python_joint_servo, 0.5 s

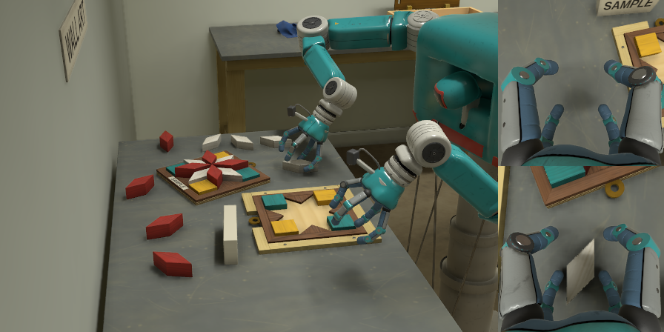R joints 75 53 -88 121 -140 79 58, 479 -201 40, 57 -9 -82, -68 -61 -41, 76, tips 0 -44 124, 44 0 123, 0 45 123, -45 0 123. L joints 39 29 3 97 -139 93 -52, 597 312 136, 58 -27 -77, 20 -87 46, 75, tips 0 45 123, 44 0 123, 0 -44 123, -44 0 123. Torso joints 437. Base. Camera 1152 1270 759, -31 -85 -42, -94 35 -2
right.servo_j([1.317, 0.932, -1.539, 2.120, -2.437, 1.372, 1.015])
right.gripper.move(0.076)
right.move_thumb(0.000, -0.044, 0.124)
right.move_index(0.044, 0.000, 0.123)
right.move_middle(0.000, 0.045, 0.123)
right.move_ring(-0.045, 0.000, 0.123)
left.servo_j([0.676, 0.511, 0.056, 1.687, -2.427, 1.627, -0.910])
left.gripper.move(0.075)
left.move_thumb(0.000, 0.045, 0.123)
left.move_index(0.044, 0.000, 0.123)
left.move_middle(0.000, -0.044, 0.123)
left.move_ring(-0.044, 0.000, 0.123)
torso.move(0.437)
base.move(0.000, 0.000, 0.000)

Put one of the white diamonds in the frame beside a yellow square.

right.gripper.move(0.065)
right.move_thumb(0.000, -0.045, 0.124)
right.move_index(0.045, 0.000, 0.123)
right.move_middle(0.000, 0.033, 0.123)
right.move_ring(-0.033, 0.000, 0.123)
left.gripper.move(0.076)
